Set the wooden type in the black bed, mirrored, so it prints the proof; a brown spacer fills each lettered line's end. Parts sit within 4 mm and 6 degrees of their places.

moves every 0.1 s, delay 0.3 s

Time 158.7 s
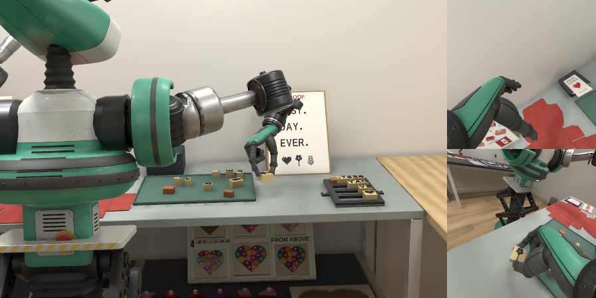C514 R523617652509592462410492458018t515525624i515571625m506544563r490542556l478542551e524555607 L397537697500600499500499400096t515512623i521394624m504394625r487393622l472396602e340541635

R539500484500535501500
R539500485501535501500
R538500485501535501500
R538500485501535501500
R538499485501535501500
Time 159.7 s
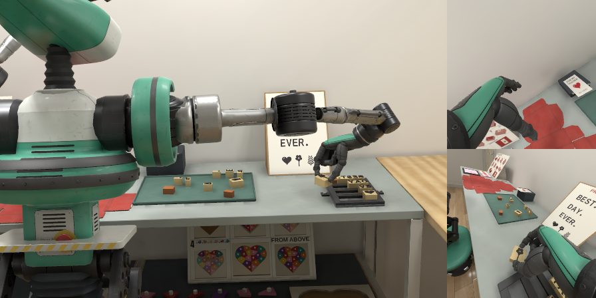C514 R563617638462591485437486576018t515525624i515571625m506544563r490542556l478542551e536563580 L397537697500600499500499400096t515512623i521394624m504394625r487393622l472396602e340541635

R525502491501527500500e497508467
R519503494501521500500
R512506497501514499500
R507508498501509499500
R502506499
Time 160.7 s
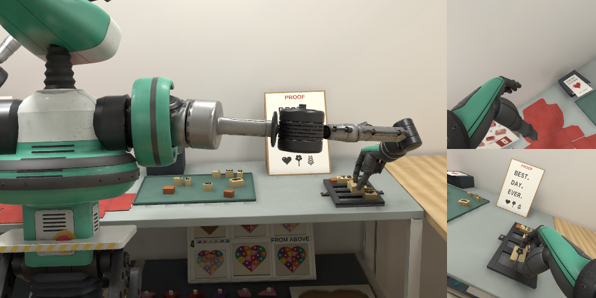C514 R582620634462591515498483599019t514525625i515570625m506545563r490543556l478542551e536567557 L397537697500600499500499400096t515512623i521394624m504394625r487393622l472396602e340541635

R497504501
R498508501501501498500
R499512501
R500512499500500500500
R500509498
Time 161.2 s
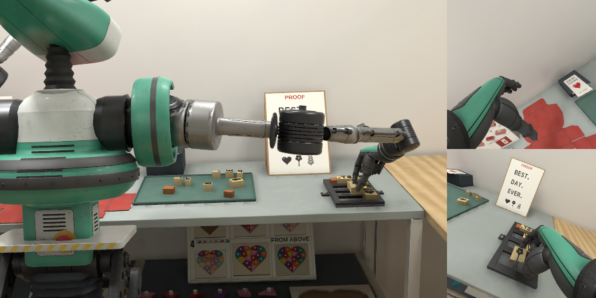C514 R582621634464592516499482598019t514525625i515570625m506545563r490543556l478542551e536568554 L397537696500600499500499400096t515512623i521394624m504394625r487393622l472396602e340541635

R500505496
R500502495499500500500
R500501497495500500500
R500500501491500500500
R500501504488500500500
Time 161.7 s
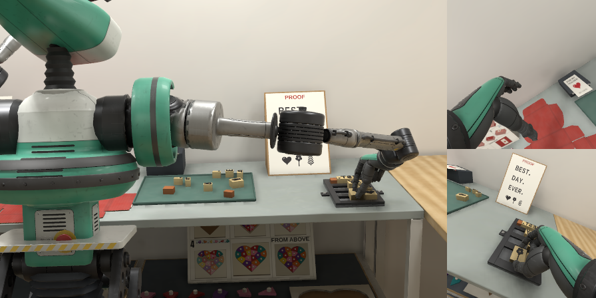C514 R582626633464592516499482598019t514525625i515570625m506545563r490543556l478542551e536568555 L397537697500600499500499400096t515512623i521394624m504394625r487393622l472396602e340541635

R500501504488500500500
R502500503
R503500502
R503500502
R503500502
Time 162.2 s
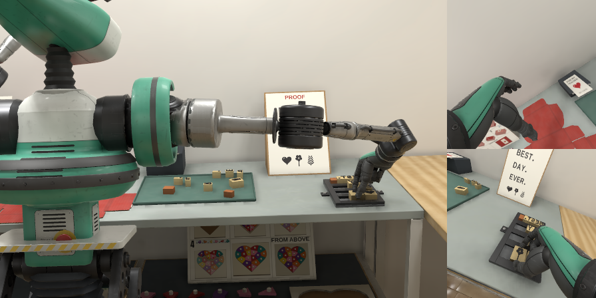C514 R582627633464593500499499600018t514525625i515571625m506545563r490543556l478542551e537566559 L397537697500600499500499400096t515512623i521394624m504394625r487393622l472396602e340541635

R502500501500500500500
hold
hold
Rt500510498i501492499
R500501501t500503499i500497499
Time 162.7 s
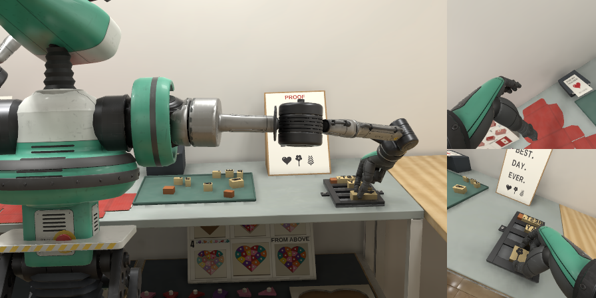C514 R583627634464593500499500600019t515524625i515570625m506545563r490543556l478542551e537566563 L396537696500600499500499400096t515512623i521394624m504394625r487393622l472396602e340541635

Rt500499500i500501500
R500499500t500499500
Rt500499500i500502500
R500497500t500498500i500503500
R499492500t500493500i500506500m500499502r500499501l500499501
R497487501t500492499i500506500m500499505r500499502
R490481505500503500500t500495499m500500506r500498506l501498505
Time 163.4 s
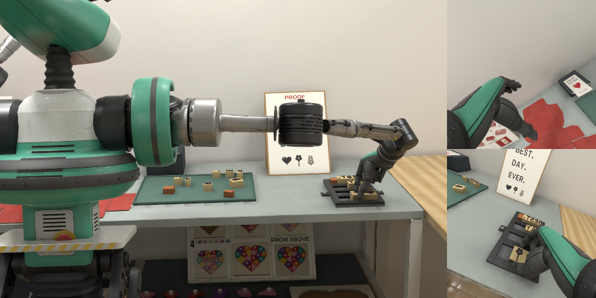C514 R583627634464593500499500600022t515522625i515572625m506545563r490543556l478542551e537566563 L397537697500600499500499400096t515512623i521394624m504394625r487393622l472396602e340541635

R482477509499507499500t500498500m500500506r500499504l501499503
R471482514499512497500m500500505l501499506
R461491519499516496500m500499504r500498503
R452497523499520495500m500499503r500498503l500499504e490495465
R447498527498522494500r500499503e491490473
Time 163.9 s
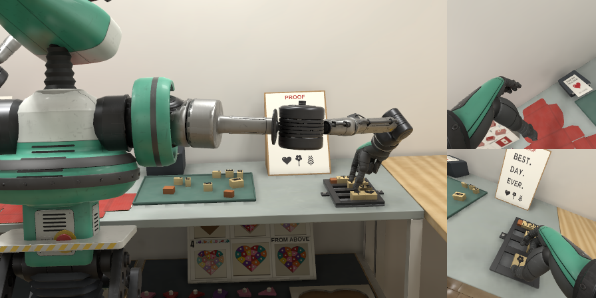C514 R579620636465594501504500600033t515514624i515579625m506545569r490541561l479540555e536566555 L397537697500600499500499400096t515512623i521394624m504394625r487393622l472396602e340541635

R445498528498522494500e495484486
R446498527498522495500r500501501e500483501
R446500526497522495500r500501501e505491515
R445500529496523495500r500501501e509499529
R444499530495524495500
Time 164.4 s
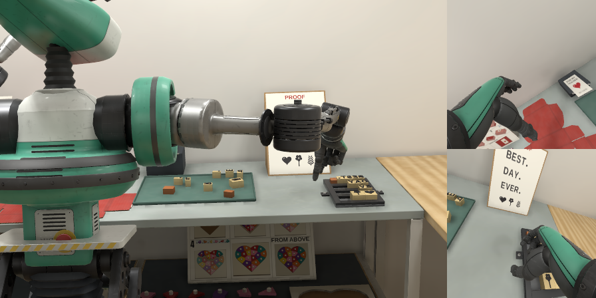C514 R555617648478597509539501592032t515514625i515579625m506543574r490539564l478539560e533561540 L397537696500600499500499400096t515512623i521394624m504394625r487393622l472396602e340541635

R444501530494525495500r500500501
R445498531494525495500
R448500528493525496500e500511582
R454503524494522497500
R463507520495518497500
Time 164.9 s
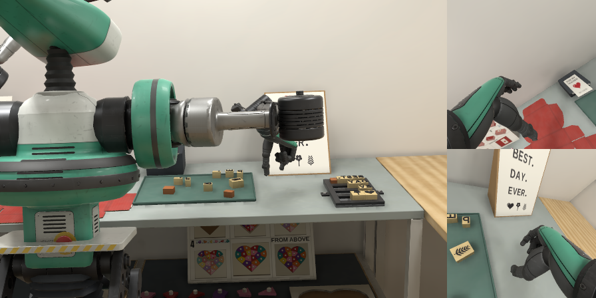C514 R526617662491599509574501567032t515514625i515579625m506543574r490540566l478539560e537561558 L397537697500600499500499400096t515512623i521394624m504394625r487393622l472396602e341541636

R473513514495514498500
R483511509496509499500
R491508504498505499500
R497504501
hold
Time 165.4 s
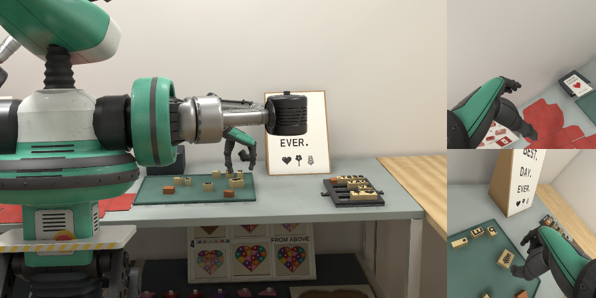C514 R504620673499600502593501536032t515514625i515579625m506543574r490540566l478539560e532566593 L396537697500600499500499400096t515512623i521394624m504394625r487393622l472396602e340541635

hold
hold
R499508501t500505500i500496501
R498515502500499499500t500511500i500490501
R499514501t500504500i500497500
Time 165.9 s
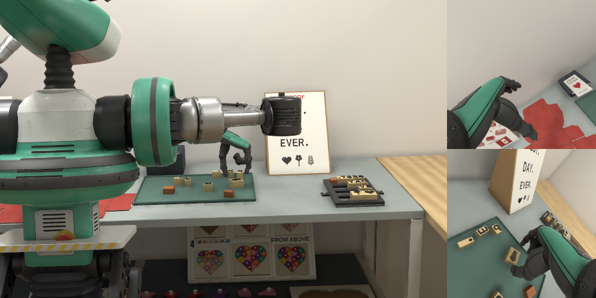C514 R501622674500600500595500532032t515514625i515579625m506543574r490540566l478539560e530567597 L397537696500600499500499400096t515512623i521394624m504394625r487393622l472396602e340541635

R500508500t501509498i501492498m500500498r500501498l501501498
R500504499t500503500i500496500m500500501r500501500l501500500
Rt500502500i500497500m500500501
Rt500506499i500492499m500500499r500500499l500500499
R500499500t501511497i501488497m500500497r500500497l500500497
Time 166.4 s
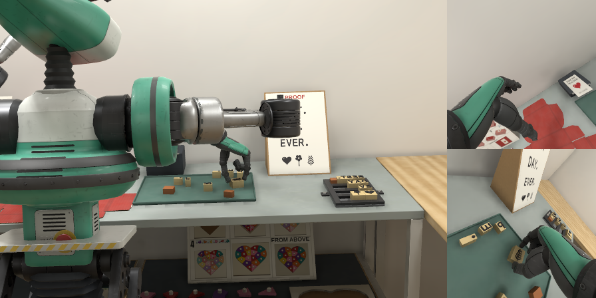C514 R501628674500600500594500533021t515522624i516572625m506543574r490540566l479539559e529569598 L397537697500600499500499400096t515512623i521394624m504394625r487393622l472396602e340541635

R500493500m500500497
R500485500t501512497i502487497m500500497r500500497l501500497
R501479499m500500497r500500497
R504477497501499500500m500500497l501501498
R511480493500496501500m500500497r500500497l500500498
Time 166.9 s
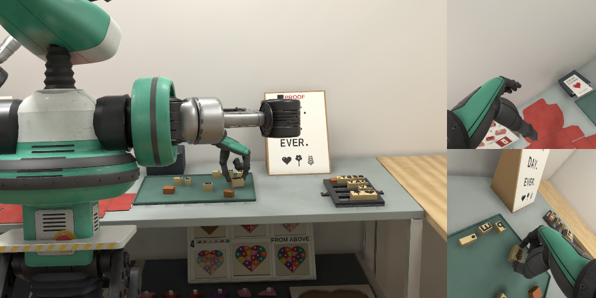C514 R501626674500600500594500533018t515524624i515569625m507543571r490541563l479539557e530569598 L397537697500600499500499400096t515512623i521394624m504394625r487393622l472396602e340541635

R519486488499492501500
R530492483499488502500m500500497r500501497l500500498
R539497477499483502500
R545499473498479503500
R547499471498476503500m500501498r499501499l500501499
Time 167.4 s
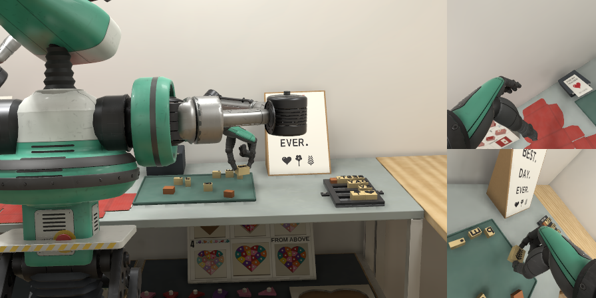C514 R507617671499600500591501541018t515524624i516569625m507543567r490540559l479539553e533566591 L397537697500600499500499400096t515512623i521394624m504394625r487393622l472396602e340541635

R548499471498475503500e499492439
R549499471498475502500
R549499471497475502500m500501499r500501499l500501499
R549500471497475501500
R548499471497475501500
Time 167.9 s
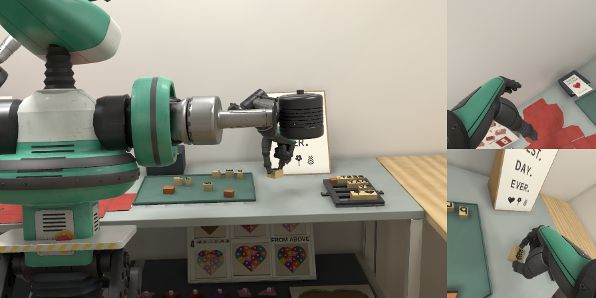C514 R532617657496600494567507574019t515524624i516569625m507544563r490542557l478541551e537560560 L397537696500600499500499400096t515512623i521394624m504394625r487393622l472396602e340541635

R548499471497475500500e495502484
R545499473497476500500e497505491
R541501475497477500500e499505497
R534503479497481499500e501504502
R526505484498485499500
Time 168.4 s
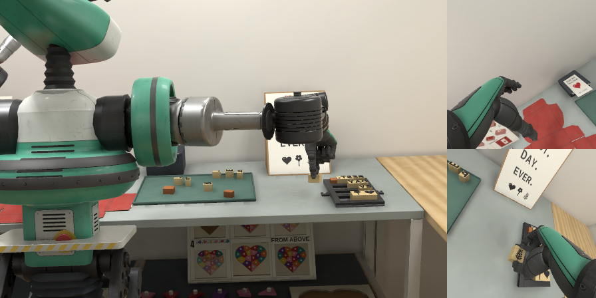C514 R558617642499599486528514595019t515524624i516569625m507545562r490543556l478542551e534559544 L397537696500600499500499400096t515512623i521394624m504394625r487393622l472396602e340541635

R516508490498489499500
R509509494499493499500
R504505498499497499500
hold
hold
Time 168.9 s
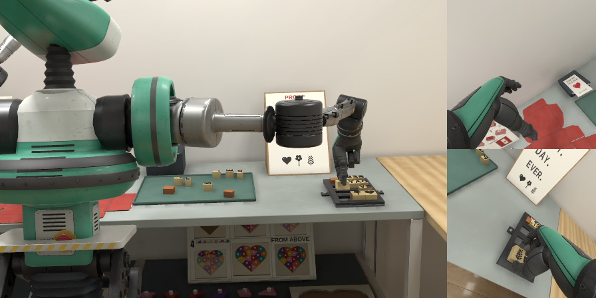C514 R572619634503598482500518598019t515524624i516569625m507545562r490543556l478542551e534561544 L397537696500600499500499400096t515512623i521394624m504394625r487393622l472396602e340541635

hold
hold
hold
R499500500500499500500
hold
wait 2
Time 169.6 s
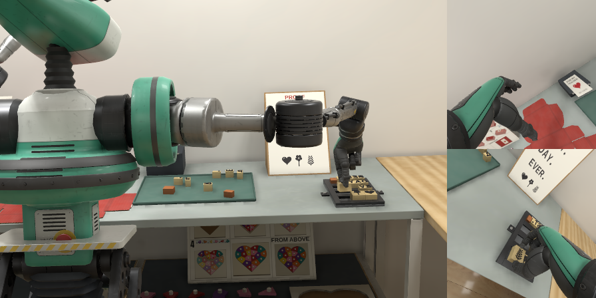C514 R573620634504598482498518598019t515524624i516569625m507545562r490543556l478542551e534561545 L397537697500600499500499400096t515512623i521394624m504394625r487393622l472396602e340541635

R500506500502501500500
R501511500503501499500
R504511500503501499500
R505508500
R504506500
R502506501
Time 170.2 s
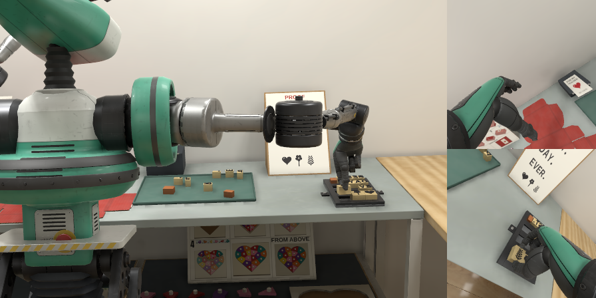C514 R573622634504599483498517599019t515524624i516569625m507545562r490543556l478542551e534561544 L397537697500600499500499400096t515512623i521394624m504394625r487393622l472396602e340541635

R501504503
R501502505501500500500
R501501503505500500500
R501501500509500501500
R501502497512500501500
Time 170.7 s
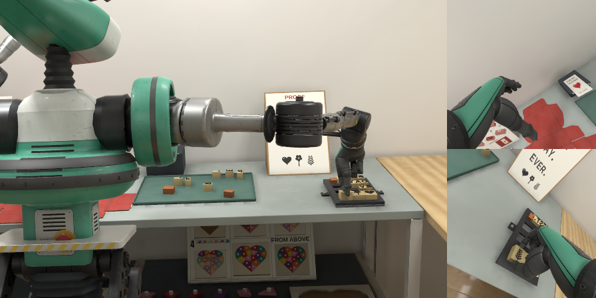C514 R574626635505599485499515599019t516524624i516569625m507545562r490543556l478542551e534561546 L396537696500600499500499400096t515512623i521394624m504394625r487393622l472396602e340541635

R501502496512500501500
R500502497508500502500
R500502498
hold
R500501499
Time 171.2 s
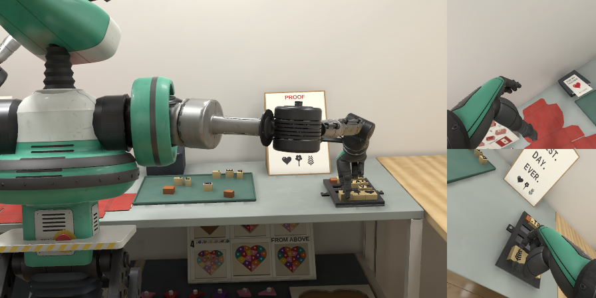C514 R574627635503600500499500600020t516522624i516567625m507545562r490543556l478542551e533563540 L396537696500600499500499400096t515512623i521394624m504394625r487393622l472396602e340541635

R500500499
hold
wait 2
R500501500t499510498i500492498
Rt500503500i500497500
Rt500499500i500501500
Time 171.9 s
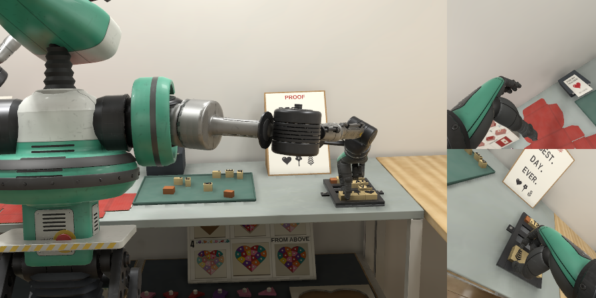C514 R574627634501600503499497600020t516522624i516568625m507545562r490543556l478542551e532564539 L397537697500600499500499400096t515512623i521394624m504394625r487393622l472396602e340541635

R501500499
R500499499t500498500i500501500
R500497500t500497500i500502500
R499492501i500502500
R497486501t500499500i500502500m500500501
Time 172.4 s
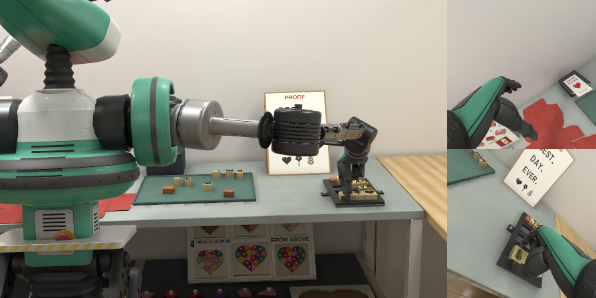C514 R575628634501600503499497600022t516521624i516570625m507545562r490543556l478542551e532564539 L397537697500600499500499400096t515512623i521394624m504394625r487393622l472396602e340541635

R491479504500501501500i500503500m500499505r500498503l500499501
R482476508m500499506r500498506l500498505
R470482514m500500506r500499504l500499504
R459492519500501500500m500500506r500500502l501499506e498496496
R451498523m500499505r500500502e500496501
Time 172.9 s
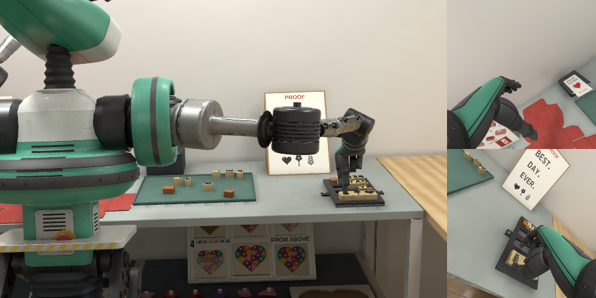C514 R572621635501600503499497600026t515519624i516574625m507544566r490541558l478541551e532563538 L397537696500600499500499400096t515512623i521394624m504394625r487393622l472396602e340541635

R446500525500502500500i499501500l501499504e501494503
R443499526r500500502l500500502e503493507
R442499526500501501500m500500501r500500502l500500501e506496515
R443499526500502501500r500500502e507497519
R443500525r500500502e508500524
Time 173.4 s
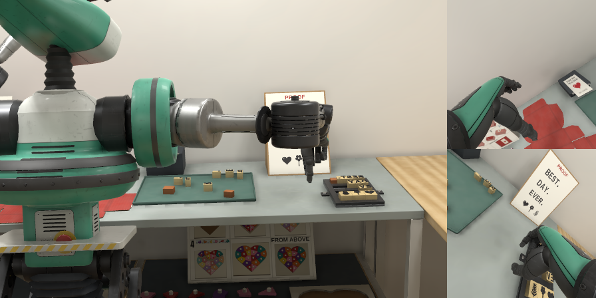C514 R547618645501600502502498600026t515519624i515575625m507543573r490541563l479539559e531560537 L397537697500600499500499400096t515512623i521394624m504394625r487393622l472396602e340541635

R443500525499502501500e509504530
R443499526e509505536
R443500526500502500500
R443500525500502500500
R443499526500502500500
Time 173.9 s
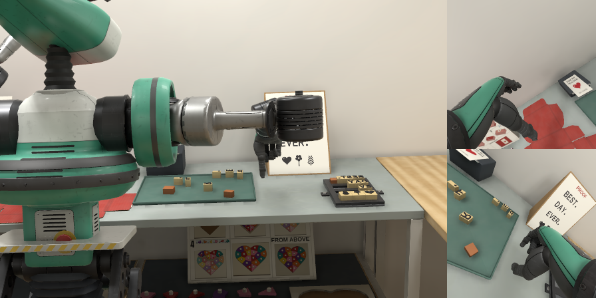C514 R517618658501600502505498600026t515519624i515576625m507543574r490541565l478539559e535559548 L397537697500600499500499400096t515512623i521394624m504394625r487393622l472396602e340541635

R443500525
R443500525500502500500e494507558
R444500525
R447499524500502500500
R451502521
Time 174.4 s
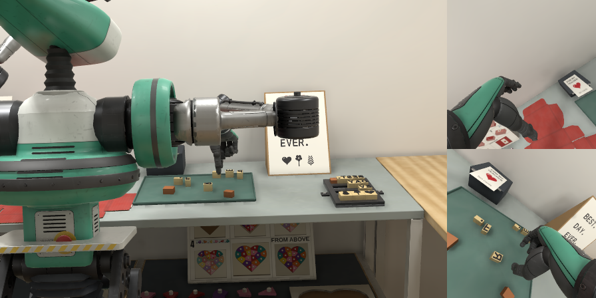C514 R489618670501600502508498600026t515519624i515576625m507543574r490541565l478539559e537563574 L397537696500600499500499400096t515512623i521394624m504394625r487393622l472396602e341541636

R460504518500501500500
R470508514500501500500e483504531
R480510508
R489508504
R495505501
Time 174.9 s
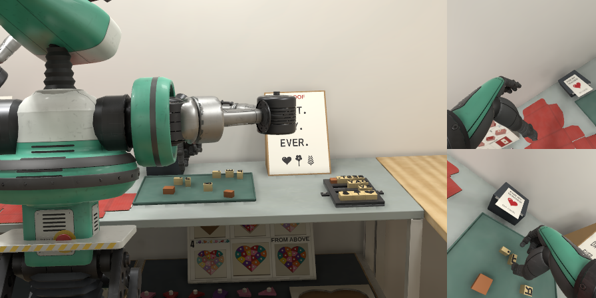C514 R461619682501600501511499599026t515519624i515576625m507543574r490541566l478539559e528567602 L396537697500600499500499400096t515512623i521394624m504394625r487393622l472396602e340541635

hold
hold
R501500500
R501501500t499502500i500497500
R502508500t499508500i500491500
R503516500499500501500t500502500i501498500
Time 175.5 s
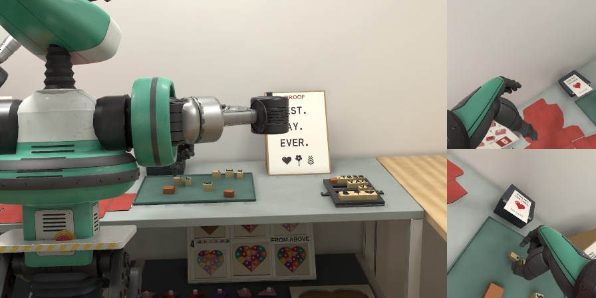C514 R456622683501600501512499599026t515519624i515576625m507543574r490541566l478539559e524568608 L397537697500600499500499400096t515512623i521394624m504394625r487393622l472396602e340541635

R502515500t501506499i501494499m500500499r500500499l500500499
R501509500t500502500i500495500m499500500r500499501l501500500
Rt500503500i500496500
Rt500502501i500497501m500500501r500500501
Rt500503500i500498500
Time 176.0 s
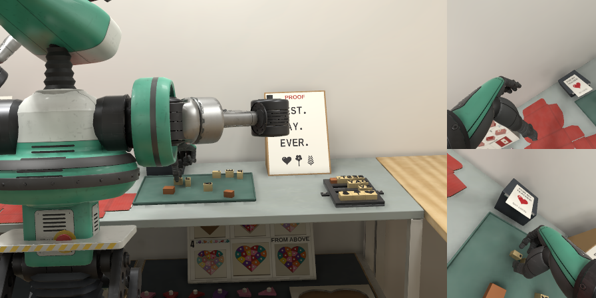C514 R457627683500600500512500599017t515525624i516569625m507543574r490541565l478539559e524570607 L397537697500600499500499400096t515512623i521394624m504394625r487393622l472396602e340541635

Rt500503500i500495499m500500499r500500499
R500500500i500496500m500501500r499500500
Rt500504500i500496500r499500500
Ri500496500m500500501r500500501
Rt499504500i500495500r501500500
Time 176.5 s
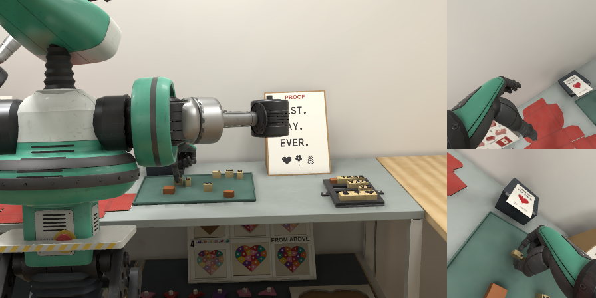C514 R457628683500600500512500599010t515529624i516563625m506543574r490540566l479539559e524571607 L397537697500600499500499400096t515512623i521394624m504394625r487393622l472396602e340541635

Rt499504500
Rt500504500
Rt501501500i501497499
Rt501505498i501492497m500500498r500500498l500500499
Rt501510497i502488496m500500497r500500497l500500497
